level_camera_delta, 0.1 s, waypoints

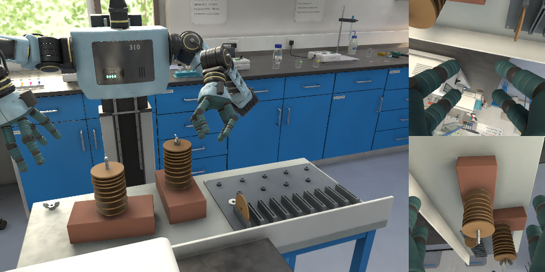R -363 310 653, 37 93 5, -14 0 99, 112, tips 19 -66 131, 19 66 131, -19 66 131, -19 -66 131. L 24 318 763, -3 70 -71, 94 25 22, 35, tips 19 26 131, 19 -25 131, -19 -26 131, -19 26 131. Base. Camera 534, 0 39 92, 100 0 0

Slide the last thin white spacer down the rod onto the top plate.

R500500500500502501500t500500500i500500500m500500500r500500500 L553618501507510482501i500500500m500500500r500500499 B500499500
